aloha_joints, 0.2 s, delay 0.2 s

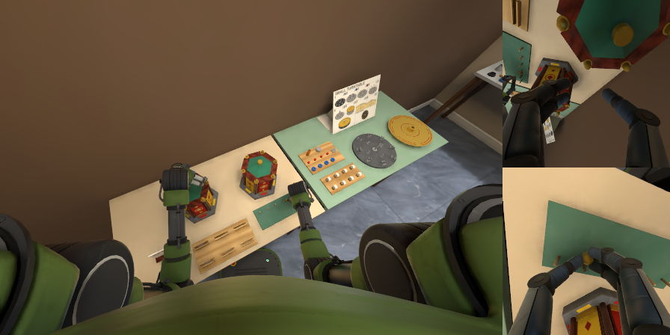R joints 1 -8 85 -30 -53 -124, 432 -267 857, -5 5 -100, -71 70 7, 5, tips 0 -12 145, 12 11 147, -12 10 147. L joints 1 -13 126 -17 -70 -122, 479 220 1099, 32 -27 -91, 64 77 0, 46, tips 0 32 146, 12 -31 146, -12 -31 147. Torso joints 834. Base. Head -3 60. Camera 99 -4 1823, 50 -3 -87, -5 -100 0
[0.020, -0.231, 2.207, -0.291, -1.227, -2.137, 0.36, 0.000, 0.032, 0.146, 0.012, -0.031, 0.146, -0.012, -0.031, 0.147, 0.026, -0.137, 1.480, -0.526, -0.922, -2.159, 0.04, 0.000, -0.012, 0.145, 0.012, 0.011, 0.147, -0.012, 0.010, 0.147, 0.834, 0.000, 0.000, 0.000, -0.054, 1.049]

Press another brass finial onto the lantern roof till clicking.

[0.020, -0.230, 2.205, -0.291, -1.227, -2.137, 0.37, 0.000, 0.032, 0.146, 0.012, -0.031, 0.146, -0.012, -0.032, 0.146, -0.104, -0.131, 1.770, -0.496, -1.246, -2.197, 0.00, 0.000, -0.005, 0.142, 0.012, 0.004, 0.144, -0.012, 0.004, 0.144, 0.834, 0.000, 0.000, 0.000, -0.054, 1.049]
